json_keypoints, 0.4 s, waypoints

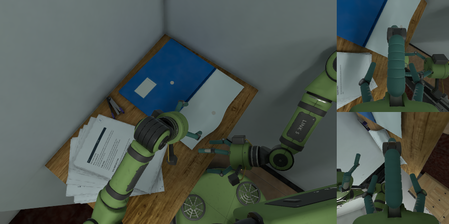R 285 125 839, 30 81 -50, -17 -47 -87, 100. L 388 174 918, 29 -46 -84, 8 -86 50, 101. Camera 190 265 1589, 34 -6 -94, -22 -98 -1
{"right": {"points": [249.1, 28.0, 898.6, 295.7, 153.6, 890.6, 275.0, 97.1, 786.4]}, "left": {"points": [352.8, 229.4, 1018.2, 392.6, 121.9, 948.2, 383.0, 225.5, 887.4]}}

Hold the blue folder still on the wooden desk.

{"right": {"points": [249.8, 27.6, 899.5, 295.5, 154.0, 892.4, 275.0, 96.6, 786.7]}, "left": {"points": [353.5, 230.5, 1019.5, 393.6, 121.7, 951.2, 383.7, 225.9, 888.4]}}
